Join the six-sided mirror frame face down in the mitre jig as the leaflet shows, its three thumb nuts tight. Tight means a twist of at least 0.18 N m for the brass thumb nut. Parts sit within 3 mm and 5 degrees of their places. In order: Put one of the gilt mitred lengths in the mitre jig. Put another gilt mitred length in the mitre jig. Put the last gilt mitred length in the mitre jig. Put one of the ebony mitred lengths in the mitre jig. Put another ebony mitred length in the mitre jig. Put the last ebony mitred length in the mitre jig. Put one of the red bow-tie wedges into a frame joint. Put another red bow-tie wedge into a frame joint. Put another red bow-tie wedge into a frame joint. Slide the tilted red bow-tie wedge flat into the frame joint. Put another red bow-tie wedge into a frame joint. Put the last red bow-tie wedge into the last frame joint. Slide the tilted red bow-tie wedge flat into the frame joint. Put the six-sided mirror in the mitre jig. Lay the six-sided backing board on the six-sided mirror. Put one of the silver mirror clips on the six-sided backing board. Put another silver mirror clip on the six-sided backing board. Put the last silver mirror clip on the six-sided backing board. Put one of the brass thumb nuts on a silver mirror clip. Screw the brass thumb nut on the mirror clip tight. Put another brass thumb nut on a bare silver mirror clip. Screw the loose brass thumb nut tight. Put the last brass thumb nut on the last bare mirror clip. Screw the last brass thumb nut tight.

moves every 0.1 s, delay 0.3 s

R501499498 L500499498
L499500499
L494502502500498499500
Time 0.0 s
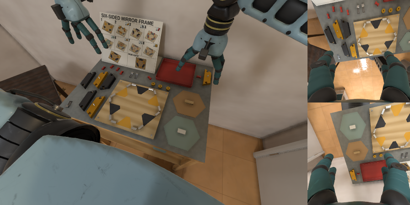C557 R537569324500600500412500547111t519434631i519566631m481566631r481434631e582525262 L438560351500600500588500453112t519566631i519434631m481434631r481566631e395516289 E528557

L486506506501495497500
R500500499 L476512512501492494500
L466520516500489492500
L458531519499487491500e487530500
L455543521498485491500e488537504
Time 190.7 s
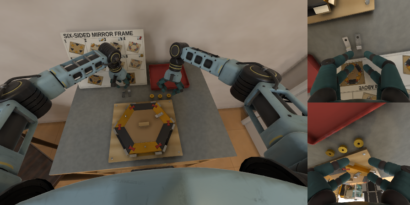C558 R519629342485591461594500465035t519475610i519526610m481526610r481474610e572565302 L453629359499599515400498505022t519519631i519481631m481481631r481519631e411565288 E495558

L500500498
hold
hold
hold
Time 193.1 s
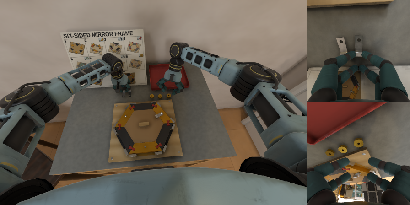C558 R519629342485591461594500465035t519475610i519526610m481526610r481474610e572565302 L453640360500599516400500496011t519513631i519486631m481493628r481506628e414570287 E495558

L500474498
L502463493499506501500e491482502
L505459485498514502500
L511467471497530503500i500519492m500510495r500490495
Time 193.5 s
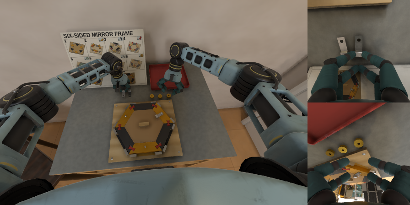C558 R519629342485591461594500465035t519475610i519526610m481526610r481474610e572565302 L453638360500599516400500496010t519513630i519487631m481495628r481506628e413569287 E495558

L516478458495545503500t500488495m500509495
L520490448494556503500i500518492
L521496444494560502500
L521499442495561501500t500489496m500508496r500491496
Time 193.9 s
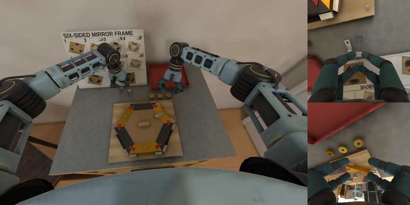C558 R519629342485591461594500465035t519475610i519526610m481526610r481474610e572565302 L455626354501599514402498518010t519513630i519487631m481495628r481506628e408563287 E495558

L522500442496562500500
L522500442497562499500
L522500442497562498500
L522500442498561497500
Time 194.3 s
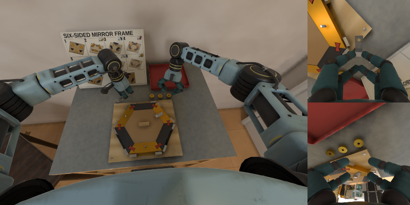C558 R519629342485591461594500465035t519475610i519526610m481526610r481474610e572565302 L462624336505600507435498576011t519513630i519487631m481495628r481506628e402562283 E495558

L520501445498559496500i500517493r500492496e495500496
L517503455499548496500t500490496m500507496e496500497
L512505468499534496500
L507505481499520497500
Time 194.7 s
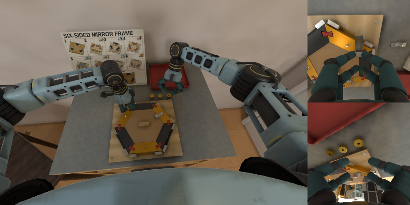C558 R519629342485591461594500465035t519475610i519526610m481526610r481474610e572565303 L470624317510600500502500600011t519513631i519487631m481495628r481506628e398562280 E495558

L504504489499511498500
hold
hold
hold
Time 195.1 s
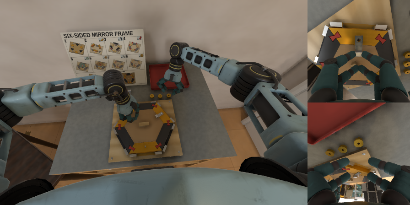C558 R519629342485591461594500465035t519475610i519526610m481526610r481474610e572565303 L474626307513599495539500592011t519513631i519486631m481494628r481506628e397563280 E495558

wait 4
L500502499
L500505499
hold
hold
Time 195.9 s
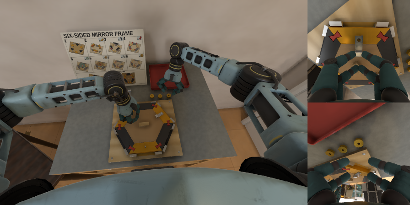C558 R519629342485591461594500465035t519475610i519526610m481526610r481474610e572565303 L474626306513599494542500591011t519513631i519486631m481494628r481506628e397563279 E495558

hold
hold
hold
hold
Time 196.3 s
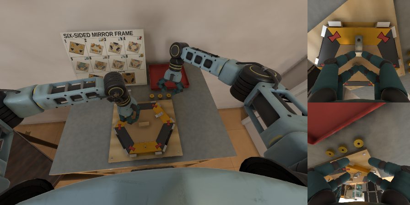C558 R519629342485591461594500465035t519475610i519526610m481526610r481474610e572565303 L474627306513599494542500591011t519513631i519486631m481494628r481506628e397564279 E495558

hold
L500502499
L500503499
L501505499
L501506499
L500507499
L500508499
L500507499
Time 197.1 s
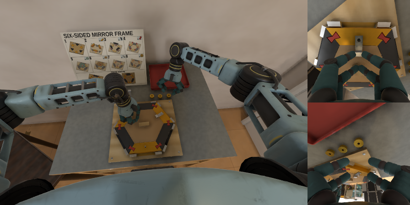C558 R519629342485591461594500465035t519475610i519526610m481526610r481474610e572565303 L474629306513599494542500591011t519513631i519486631m481494628r481506628e397564279 E495558

L500506499
hold
hold
hold
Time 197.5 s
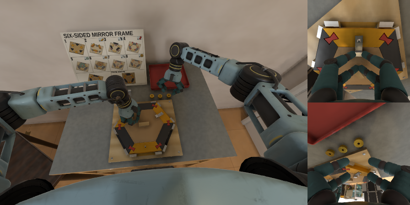C558 R519629342485591461594500465035t519475610i519526610m481526610r481474610e572565303 L474631306513599494542500591011t519513631i519486631m481494628r481506628e398565279 E495558

hold
R500510498t500501499i500498499m500498499r500502499 Lt500495498i500509496m500504498r500496498
R500519498t500503499i500494498m500494498r500506498 Lt500499500i500499500m500501500r500501500
R500525498t500501499i500498499m500498499r500502499 Lt500502500i500498500m500498500r500502500
R500524499 L500499499t500504500i500496500m500496500r500504500
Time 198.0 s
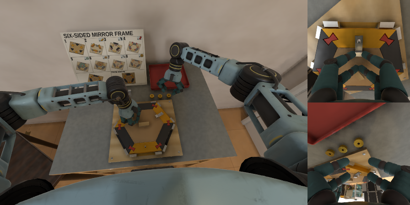C558 R519629342485591461594500465035t519475610i519526610m481526610r481474610e572565303 L474632306513599494542500591011t519513631i519486631m481494628r481506628e398566279 E495558

R500517499i500502500m500502500r500498500 Lt500504500i500497500m500496500r500504500
L500498499t500503500r500503500
L500495499m500494501r500506501
R501500498 L500490500t500501500i500499500m500493502r500506502
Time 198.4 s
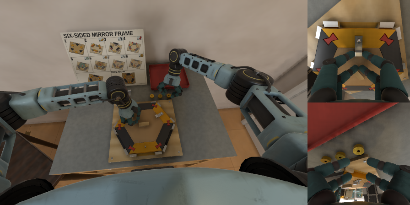C558 R519637342485591460594500465030t519476609i519523609m481523609r481477609e569568302 L474632306513599494542500591017t519516631i519483631m481492628r481509628e398566279 E495558

L499482504500494501500m500493502r500506502
L497478511500486502500t500503500i500497500m500492502r500507502
L494482524501471503500r500506501
L491489538502456505500
